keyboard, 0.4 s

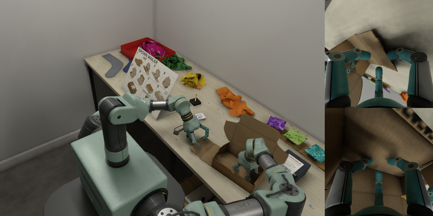R 421 962 739, 9 94 33, -73 -16 67, 39, tips 0 -26 147, 23 18 147, -23 13 146. L 229 959 889, 47 81 -35, -58 59 56, 40, tips 0 28 132, 25 -14 132, -25 -14 132. Base. Camera 984, 2 63 77, 100 -3 0

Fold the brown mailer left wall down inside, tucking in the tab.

R> z5 L> d11 r27 s10 i2 j2 x2
